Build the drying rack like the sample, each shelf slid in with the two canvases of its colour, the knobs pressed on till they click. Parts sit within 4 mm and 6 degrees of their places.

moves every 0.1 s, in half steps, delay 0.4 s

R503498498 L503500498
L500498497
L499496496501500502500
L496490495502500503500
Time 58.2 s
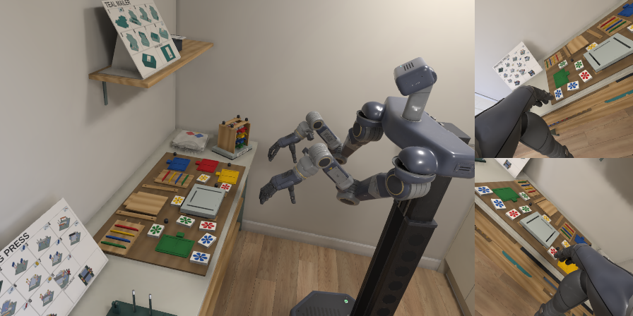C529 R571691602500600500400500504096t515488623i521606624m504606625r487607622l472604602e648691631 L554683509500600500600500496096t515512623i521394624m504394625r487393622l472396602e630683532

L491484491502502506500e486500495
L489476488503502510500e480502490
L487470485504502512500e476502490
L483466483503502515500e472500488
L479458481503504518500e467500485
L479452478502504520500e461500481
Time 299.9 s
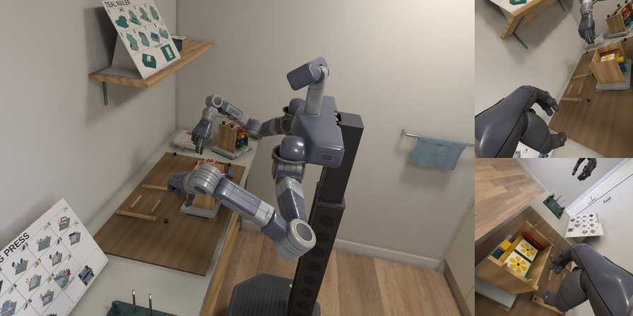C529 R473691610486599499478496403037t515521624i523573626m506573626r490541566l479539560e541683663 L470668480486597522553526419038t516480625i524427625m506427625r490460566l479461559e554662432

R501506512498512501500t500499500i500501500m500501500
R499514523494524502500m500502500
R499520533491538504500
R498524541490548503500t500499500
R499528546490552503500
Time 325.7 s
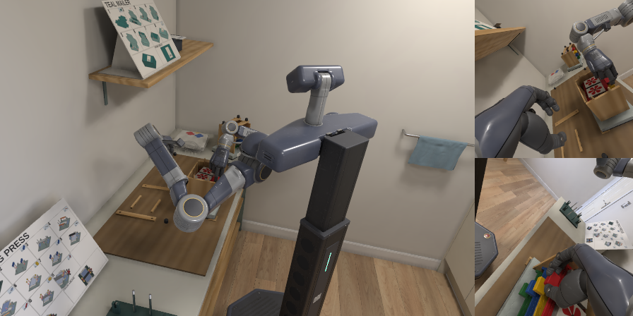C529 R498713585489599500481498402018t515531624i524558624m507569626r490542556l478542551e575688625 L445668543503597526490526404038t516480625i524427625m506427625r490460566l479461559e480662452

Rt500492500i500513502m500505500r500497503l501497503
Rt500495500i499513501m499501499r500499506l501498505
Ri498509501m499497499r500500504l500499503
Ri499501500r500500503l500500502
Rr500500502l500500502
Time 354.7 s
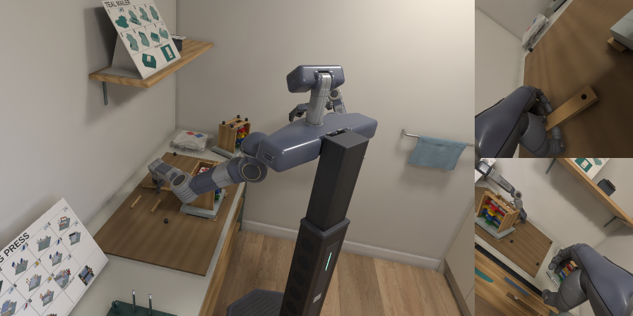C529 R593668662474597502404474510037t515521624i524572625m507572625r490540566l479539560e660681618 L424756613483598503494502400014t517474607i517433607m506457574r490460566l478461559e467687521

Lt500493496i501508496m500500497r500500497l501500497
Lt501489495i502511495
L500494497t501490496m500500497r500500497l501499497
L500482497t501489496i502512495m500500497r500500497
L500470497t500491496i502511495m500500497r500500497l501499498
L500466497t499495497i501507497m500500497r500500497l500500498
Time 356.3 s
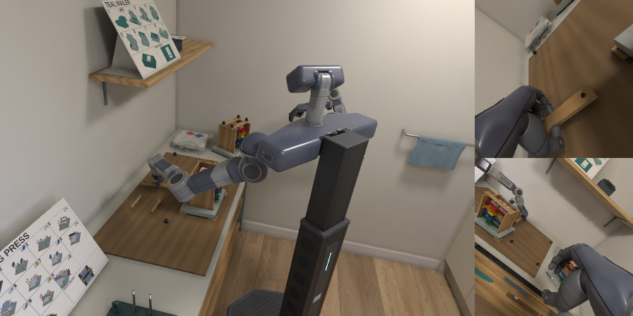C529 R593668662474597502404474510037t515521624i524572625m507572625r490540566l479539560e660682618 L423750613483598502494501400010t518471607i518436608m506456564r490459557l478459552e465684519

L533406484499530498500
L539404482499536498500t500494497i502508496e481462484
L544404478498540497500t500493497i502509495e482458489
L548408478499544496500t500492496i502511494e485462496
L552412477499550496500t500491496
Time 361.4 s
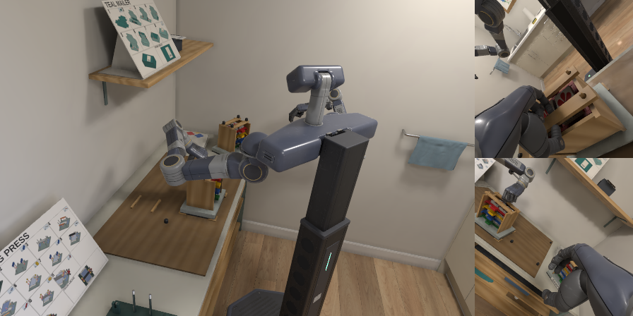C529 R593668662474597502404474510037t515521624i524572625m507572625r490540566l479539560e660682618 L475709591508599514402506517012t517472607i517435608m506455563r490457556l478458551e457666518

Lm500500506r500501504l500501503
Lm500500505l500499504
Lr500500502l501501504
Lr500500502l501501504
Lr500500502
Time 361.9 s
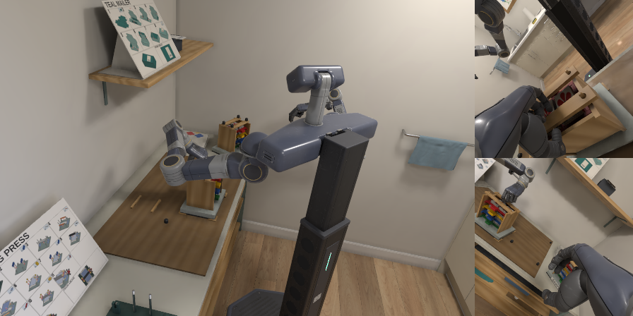C529 R593668662474597502404474510037t515521624i524572625m507572625r490540566l479539560e660682618 L475709591508599514402506517019t516477607i517429608m506457570r490459560l478460554e457666518

Lr500500502
Lr500500502
Rt500499501i500502501 Lr500500502
Rt500492502i498510502m499492496
Rt500481501i495522501m498475477
Rt500473499i493527498m499474462
Rt501475497i496522496m499483461
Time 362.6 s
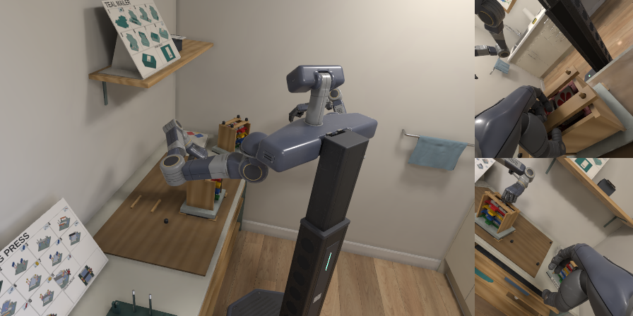C529 R593668662474597502404474510037t515521624i524573626m507572625r490540566l479539560e660681618 L475709591508599514402506517019t516477607i517429607m506457574r490460565l479461560e457666518

Rm500495476
Ri498504498m501498491
Ri498501500m501500495
Rm501500496
hold
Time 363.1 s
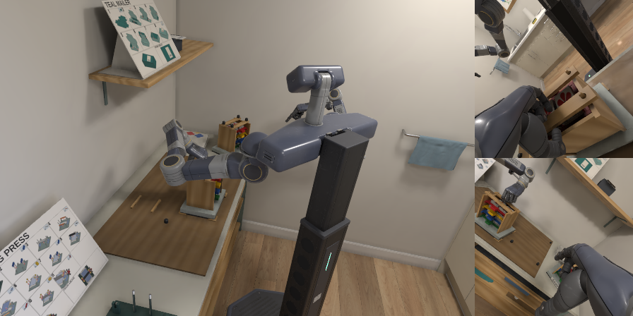C529 R593668662474597502404474510068t515491624i517604624m505544583r490540566l479539560e660682618 L475709591508599514402506517019t516477607i517429607m506457574r490460566l479461560e457666518

Rm500500499
R491506494t499508502i499488502 L499486496500498500500e497490500
R473518487500500497500t499512502 L500466493500496500500e494478495
R451532481499502496500t500512501i500488501 L490450480500484497500
R432546475499502496500t500511500i500489500 L477448458501464494500
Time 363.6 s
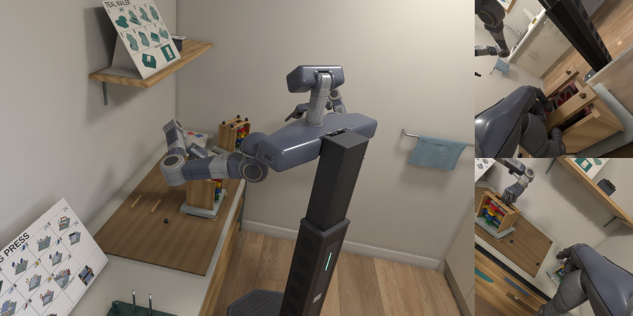C529 R593668662474597502404474510073t516487623i516606624m506543574r490540566l479539560e660682618 L475709591508599514402506517019t516477607i517429607m506457574r490460566l479461560e457666518

R419556470501502494500t500509500i500489500 L465452441501448492500
R414558466500502493500t500511500i500490500e471528504 L462454434502442489500e504504396
R412558467500502493500t500510500i500489500e470524507 L463454433501442487500e512502397
R413560469501504494500t500509500i500489500e464524509 L465456434499442488500e520502401
R414562471499504496500t500509500i500495500 L465456439500442490500e526502407
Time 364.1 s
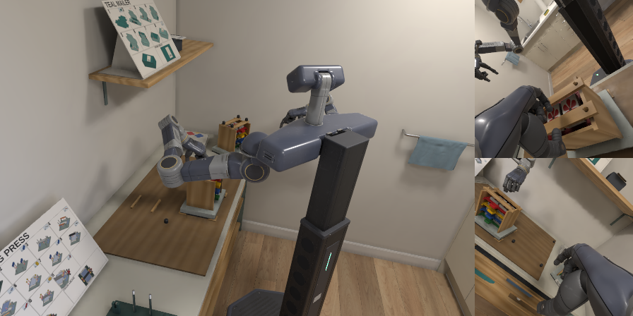C529 R581677658477597502403477511047t515503625i515587626m506543574r490540566l479539560e657686618 L471698586508598516400508497019t516477607i517429607m506457574r490460566l479461560e456663511

R414562471499502496500t500509500i500494500 L465456439500442490500e531498410
R414560471500502493500t500501499i500494499 L464456437499442488500
R416560470500502493500t501513497i502481496m500500498r500500498l500500498 L465456434499442488500
R416562470499504496500t500502499i500497499m500501500r500500501l501500500 L466456436500442490500e543492427
R414562471499504496500t501514497i501490497m500500498r500500499l500500499 L464456437500442490500e545486430
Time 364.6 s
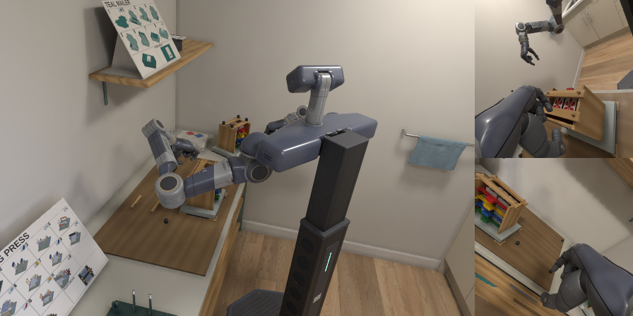C529 R555696649484599501402484514024t515519625i515573626m506543574r490540566l479539560e645694620 L460685567507597521422519441019t516477607i517429607m506457574r490460566l479461560e462664477

R414560471501502494500t500497501i499509502m500500501r500500501l500500501 L467458440500446490500e546484437
R414560471501502494500 L471462447500450490500
R416562472499504496500t499494502 L478468456500460493500
R416562472498504494500 L484476467499470496500
R416562472500502493500e428498513 L491486481500482497500
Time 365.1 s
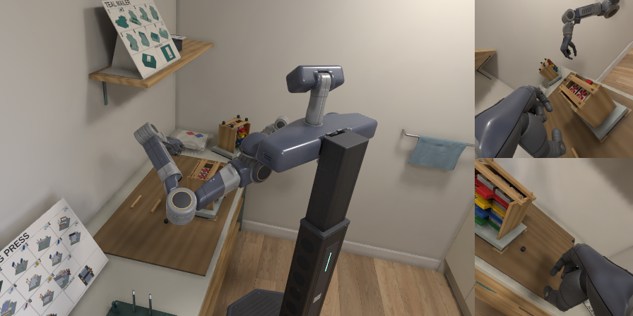C529 R531713641491600501402491516008t516530623i516561623m506543573r490540565l479539559e630698624 L449673550505597525466525409019t516477607i517429607m506457574r490460566l479461560e474662457

R416562472501502494500e425496510 L497494492
R420558474499504496500e428496503
R428552478499504496500
R447546484
R469538491500502500500
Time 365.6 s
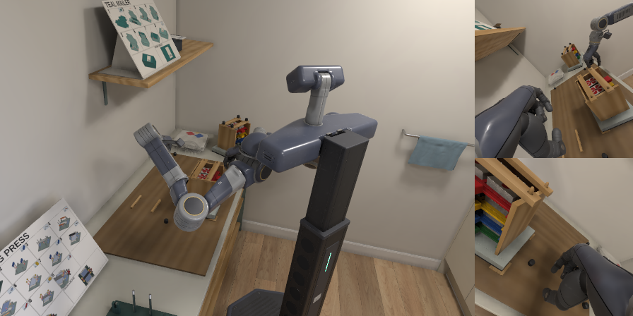C529 R510728633497600500402497518018t515524624i515569626m506543574r490540566l478539560e614699627 L445668542503597526490526404019t516477607i517429607m506457574r490460566l479461560e480660451

R488526497
R498510501
hold
hold
hold
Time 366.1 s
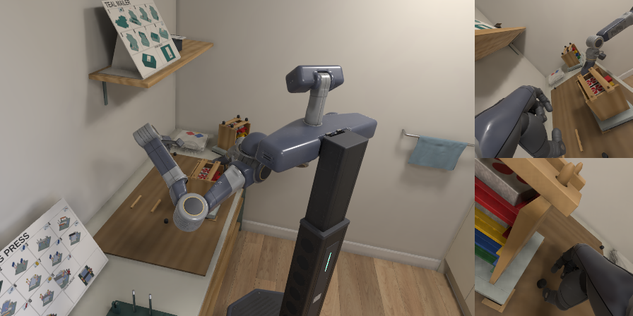C529 R494742628500600500402500520018t515524625i515570626m506543574r490540566l479539560e598699626 L445668542503597526490526404019t516477607i517429607m506457574r490460566l479461560e480660451

hold
L504498499
R504498502 L506498501
L507498503
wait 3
R503514500
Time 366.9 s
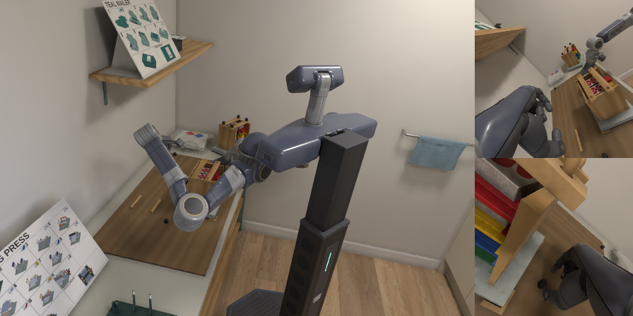C529 R494742629500600500402500521018t515524625i515570626m506543574r490540566l479539560e598699625 L445668542503597526490526404019t516477607i517429607m506457574r490460566l479461560e480660451

R504530502
R504534499
R502528499t500505500i500496500
R503520500t500506500i500495500
R503512500t500506500i500495500
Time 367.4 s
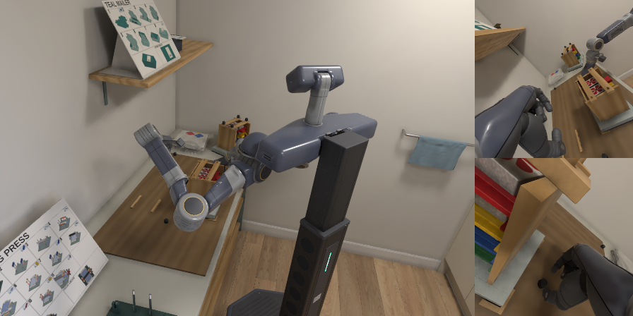C529 R495745629500600500402500521018t515524625i515570626m506543574r490540566l479539560e599700625 L445668543503597526490526404019t516477607i517429607m506457574r490460566l479461560e480660451

R504506499t500505500i500494500
Rt500504500i500494500
R502498499t500505500i500494500
Rt500504499i500495499
Rt501511496i502489496m500500498r500500498l500500498
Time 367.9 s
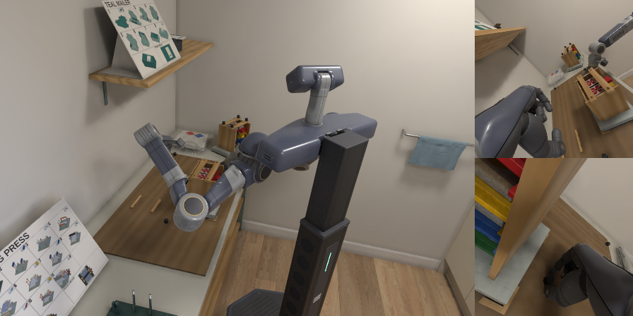C529 R495751629500600500402500521008t515531625i515564626m506543574r490540566l479539560e599702623 L445668543503597526490526404019t516477607i517429607m506457574r490460566l479461560e480660451

Rt502518493i503483493m500500497r500500497l501500497
Rt502519493i503482493m500500497r500500497
Rt502520493m500500497r500500497l501501497
R503490500m500500497r500500497
R503480500m500500497r500500497l500500498
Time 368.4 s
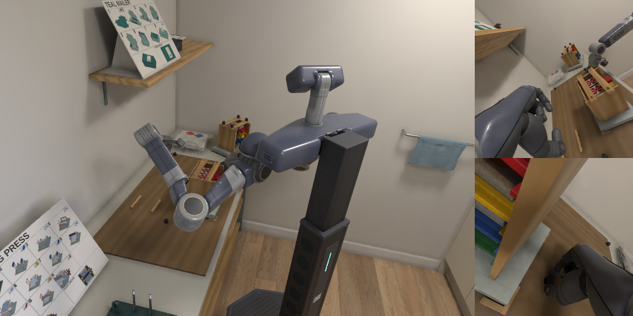C529 R495750629500600500402500521006t515532624i515561626m506544573r490540565l478539559e599702623 L445668543503597526490526404019t516477607i517429607m506457574r490460566l479461560e480660451

R503472500m500500497r500500497l500500498e498486514
R502470499
R502478499t501519494i503482493m500500497r500501497l500501498
hold
Rm500500497l500501498
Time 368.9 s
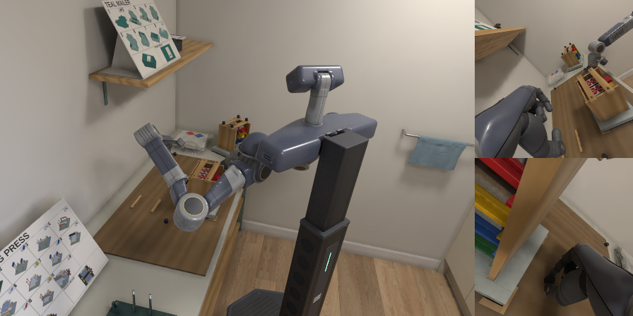C529 R495747629500600500402500521005t515533624i516560625m506544568r490540560l479540554e599700624 L445668543503597526490526404019t516477607i517429607m506457574r490460566l479461560e480660451

Rr499501499
hold
Rt502519493m500501499r499502499
hold
hold
hold
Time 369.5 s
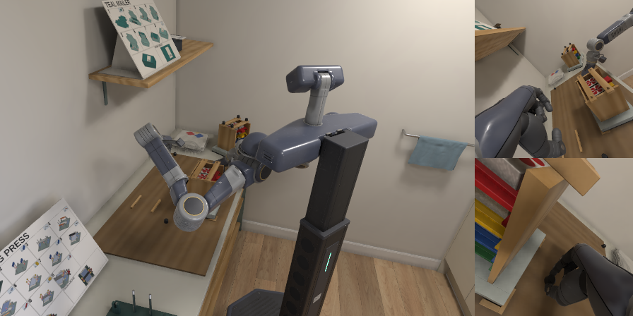C529 R495744629500600500402500521005t515533624i516560625m507544564r490542556l478541551e598699625 L445668543503597526490526404019t516477607i517429607m506457574r490460566l479461560e480660451

R504478499
R504454499
R503426498
R501408494
R502398489e480458530
R501394484e478454531
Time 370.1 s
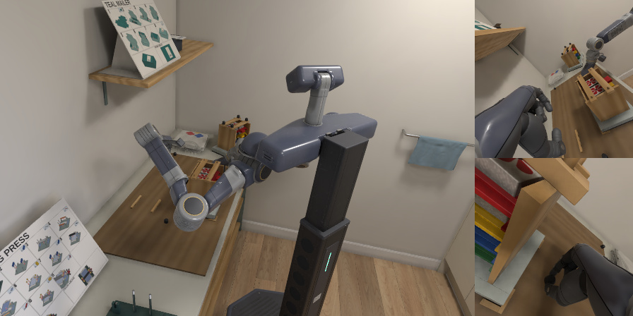C529 R495741629500600500402500521005t515533624i515560625m507545563r490543556l478541551e599699626 L445668543503597526490526404019t516477607i517429607m506457574r490460566l479461560e480660451

R502394476e470452527
R502396469
R501402457
R501412447
R501434437
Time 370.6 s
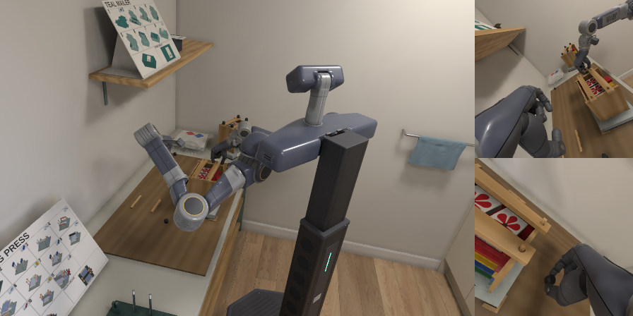C529 R495716626500600500402500521005t515533624i515560625m507545563r490543556l478541551e595690632 L445668543503597526490526404019t516477607i517429607m506457574r490460566l479461560e480660451

R500458436
R502488449e478486496
R504508468e490498497
R502510486
R502504496
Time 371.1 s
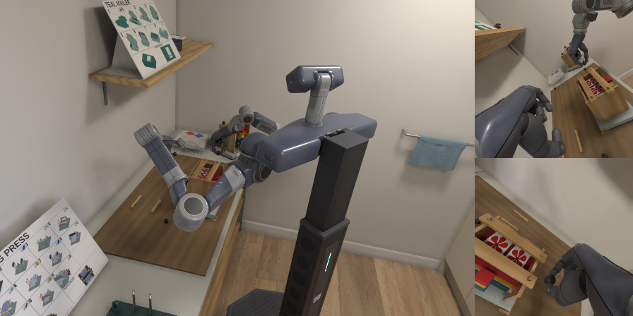C529 R494693613500600500402500521005t515533624i515560625m507545563r490543556l478541551e585679635 L445668543503597526490526404019t516477607i517429607m506457574r490460566l479461560e480660451

hold
hold
R503512498502498499500 L503498498
R504524499
R503524500502500499500
R503518500
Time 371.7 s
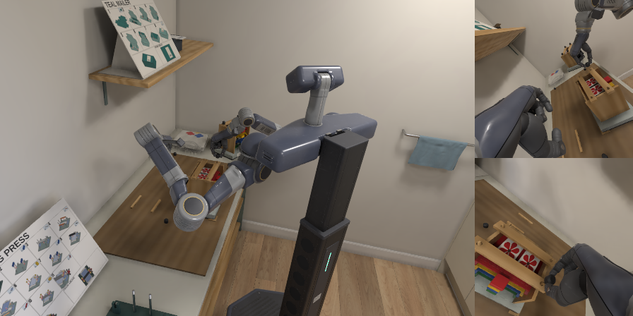C529 R494694607500600500402500521005t515533624i515560625m507545563r490543556l478541551e582679635 L445668543503597526490526404019t516477607i517429607m506457574r490460566l479461560e480660451

R502512499
R504510499
R504508499
R503504500t503518494
hold
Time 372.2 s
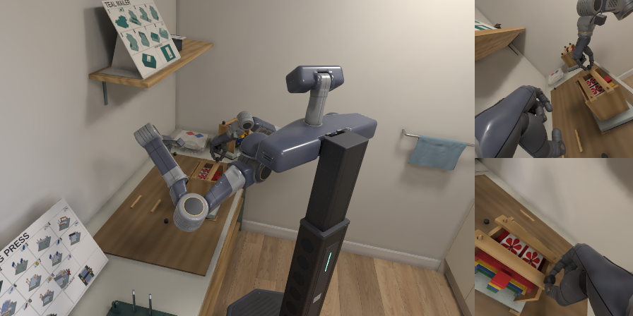C529 R494699606501600501402501520005t515533624i515560625m507545563r490543556l478541551e583681634 L445668543503597526490526404019t516477607i517429607m506457574r490460566l479461560e480660451

hold
hold
Rt501510497i502491497
Rt499500500i500499500
Rt500498500i500501500
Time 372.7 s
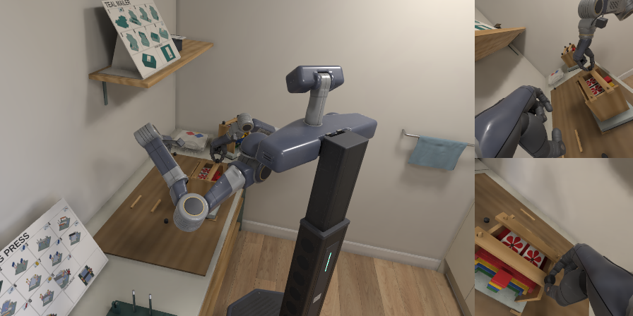C529 R494701607501600501402501520005t516533624i515560625m507545563r490543556l478541551e583682633 L445668543503597526490526404019t516477607i517429607m506457574r490460566l479461560e480660451

Rt500497500i499502500
Rt500497500i499503500
Rt500494500i500507500m500500502r500499502l500499502
Rt500495500m500501504r501497503l500499504
Rm500499506r500498506l500499503
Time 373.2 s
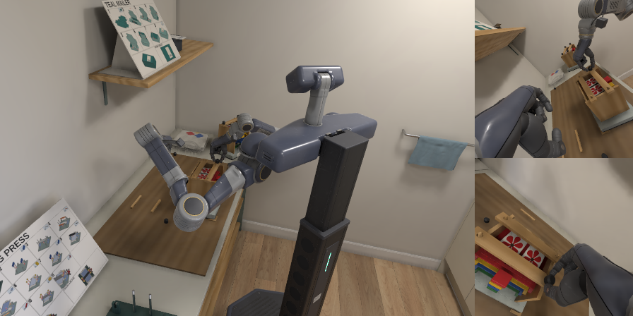C529 R494701607501600501402501520009t515530624i515562626m507545563r490543556l478541551e583682633 L445668543503597526490526404019t516477607i517429607m506457574r490460566l479461560e480660451

Rm500500506r500499504l501499505
hold
R504494499m500500502r500500502l501499504
R504482499498500501500m499500502r500500502l500500502
R506472498r500500502
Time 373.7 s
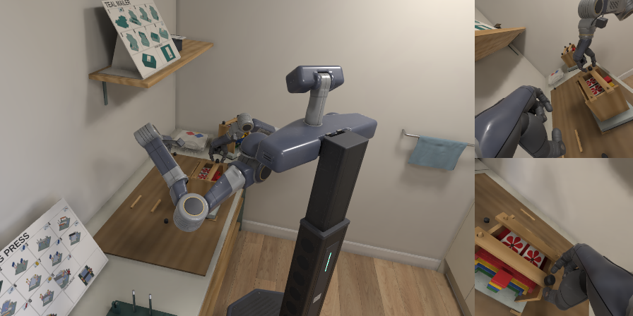C529 R494701606501600501402501520018t515525624i515569626m507545567r490540560l478540554e583682633 L445668543503597526490526404019t516477607i517429607m506457574r490460566l479461560e480660451

R512468499m500500502r500500502
R519474496r500500502
R525488497
R525498497m500499501
R518504497
